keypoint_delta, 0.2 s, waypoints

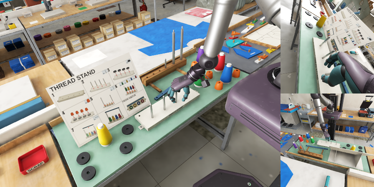R 121 618 664, -2 100 6, -100 -2 4, 31, tips 15 24 124, 24 70 125, 6 70 125, -10 40 67, -21 39 58. Base. Camera 690, -7 64 76, 99 11 0

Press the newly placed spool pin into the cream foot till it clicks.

R501500502499500487508502487t500500500i500500500m500500500r500500500l501501503 B500500500
